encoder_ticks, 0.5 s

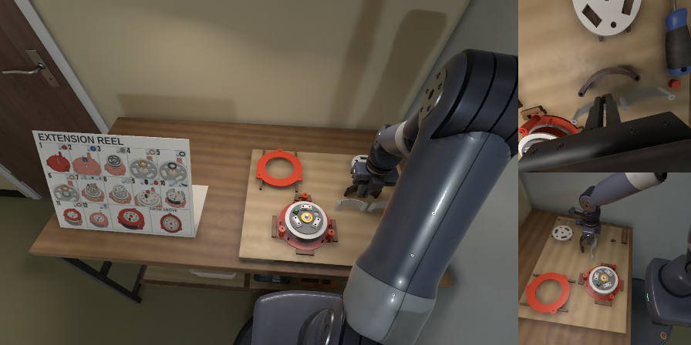R joints 18 39 95 0 46 -17, 469 -129 868, 0 0 -100, -1 -100 0, 8. Torso joints 491. Base. Camera 17 158 1511, 62 5 -78, 7 -100 0
2248,2497,3125,2052,2571,1850,8,491,0,0,2048

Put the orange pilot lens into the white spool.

2158,2377,3222,2050,2591,1792,0,491,0,0,2048
